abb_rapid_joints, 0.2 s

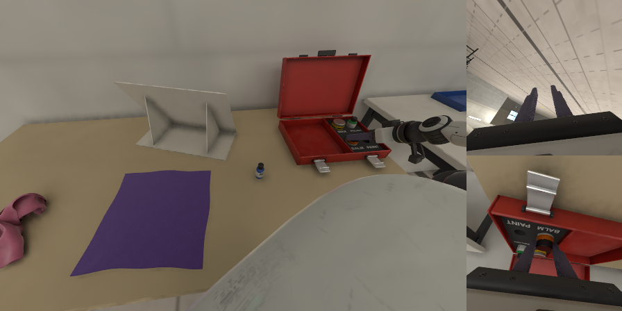R joints 83 121 -112 81 137 -20 -47, 262 -800 60, 67 -34 -67, 45 89 0, 44. L joints -36 69 82 92 22 -100 82, 189 857 318, -2 79 -61, -77 -41 -49, 36. Torso joints 382. Base. Head -38 45. Camera 134 -50 504, 56 -44 -70, -62 -79 0
T_ROB_R: MoveAbsJ [83.1,120.9,-112.3,80.8,136.9,-19.7,-47.3], vmax, fine, tool0;
T_ROB_R: g_MoveTo 43.7;
T_ROB_L: MoveAbsJ [-36.3,69.2,81.8,91.8,22.1,-100.0,82.3], vmax, fine, tool0;
T_ROB_L: g_MoveTo 35.8;
Set_torso [382.3];
Set_base [0.0,0.0,0.0];
Set_head [-38.0,44.6];

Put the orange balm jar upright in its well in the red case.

T_ROB_R: MoveAbsJ [83.0,120.9,-112.2,80.9,136.9,-19.7,-47.3], vmax, fine, tool0;
T_ROB_R: g_MoveTo 57.7;
Set_base [-0.1,0.0,0.0];
Set_head [-37.9,44.6];
